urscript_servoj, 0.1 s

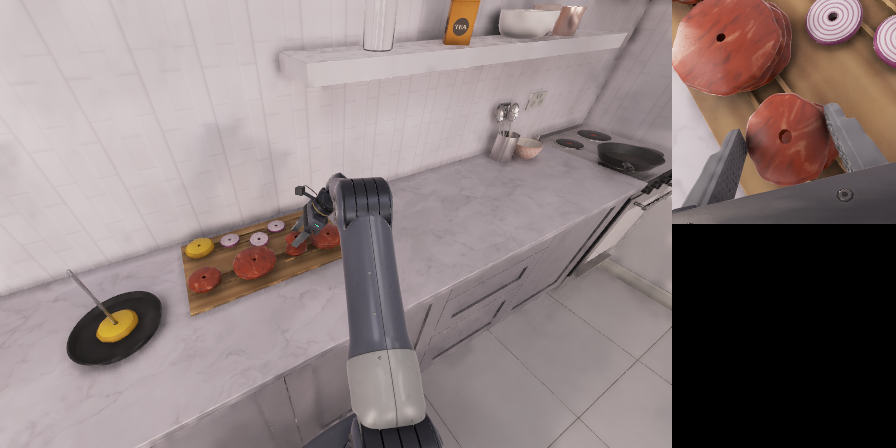R joints 21 62 49 42 75 76, 681 -82 97, 22 60 -77, 94 -35 -1, 64. Torso joints 579. Base. Camera 18 113 701, 69 -36 -63, -46 -89 0
servoj([0.3634, 1.0829, 0.8541, 0.7282, 1.3024, 1.3293])
rq_move(106)
set_torso([0.579])
set_base([0.000, 0.000, 0.0000])

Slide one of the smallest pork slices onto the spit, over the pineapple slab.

servoj([0.3576, 1.0611, 0.8583, 0.7268, 1.3120, 1.3451])
rq_move(107)
set_base([0.000, 0.000, -0.0001])
